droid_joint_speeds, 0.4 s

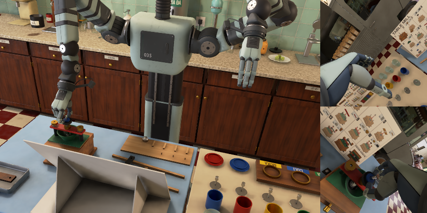R joints 141 22 2 128 9 24 -17, 467 -254 175, -1 0 -100, 100 -1 -1, 14, tips 14 20 91, 14 56 92, 5 38 53, -8 36 47. L joints 170 61 47 110 79 -17 -47, 438 343 445, 0 0 -100, -100 0 0, 81, tips 13 10 103, 18 -89 104, 3 -89 105, -11 -90 102. Torso joints 814. Base. Camera 1241 282 776, -84 -19 -51, -25 97 6

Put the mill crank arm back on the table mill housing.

[0.04, 0.00, 0.00, 0.02, 0.01, -0.02, 0.01, 0.79, 0.002, 0.005, 0.000, 0.000, 0.000, 0.000, 0.000, -0.002, 0.017, 0.000, -0.007, 0.017, 0.00, 0.00, 0.00, 0.00, 0.00, 0.00, 0.00, 0.00, 0.000, 0.000, 0.000, 0.000, 0.000, 0.000, 0.000, 0.000, 0.000, 0.000, 0.000, 0.000, 0.000, 0.000, 0.000, 0.000]
